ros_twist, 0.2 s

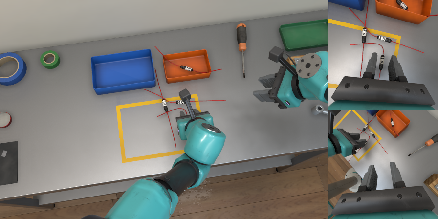R 695 -263 190, 35 50 -79, 82 -58 -1, 34. L 696 -74 54, 62 2 -78, 3 -100 0, 30. Camera 422 49 910, 34 -6 -94, -17 -99 0

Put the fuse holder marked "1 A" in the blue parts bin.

right_twist: {linear: {x: 0.000, y: 0.000, z: 0.000}, angular: {x: 0.00, y: 0.00, z: 0.00}}
right_gripper: {position: 0.034}
left_twist: {linear: {x: 0.013, y: -0.002, z: -0.076}, angular: {x: -0.01, y: -0.02, z: 0.00}}
left_gripper: {position: 0.030}
